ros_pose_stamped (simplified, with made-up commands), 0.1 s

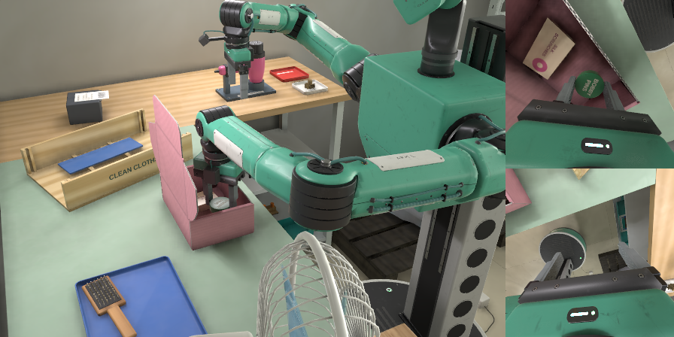R 402 -416 207, 0 0 -100, 0 -100 0, 110. L 551 -66 60, -1 0 -100, -73 68 1, 53. Base. Camera 781 902 733, -26 -82 -50, -95 31 -1
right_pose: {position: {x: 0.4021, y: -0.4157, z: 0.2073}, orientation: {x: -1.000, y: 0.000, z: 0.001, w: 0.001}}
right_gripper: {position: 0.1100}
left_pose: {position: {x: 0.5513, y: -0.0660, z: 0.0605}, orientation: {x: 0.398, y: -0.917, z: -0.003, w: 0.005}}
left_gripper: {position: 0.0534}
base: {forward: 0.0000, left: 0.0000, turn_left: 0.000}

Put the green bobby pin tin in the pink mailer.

right_pose: {position: {x: 0.4017, y: -0.4156, z: 0.2071}, orientation: {x: -1.000, y: 0.000, z: 0.000, w: 0.000}}
left_pose: {position: {x: 0.5527, y: -0.0664, z: 0.0356}, orientation: {x: 0.398, y: -0.917, z: -0.001, w: 0.005}}
left_gripper: {position: 0.0435}
base: {forward: -0.0001, left: 0.0001, turn_left: 0.000}
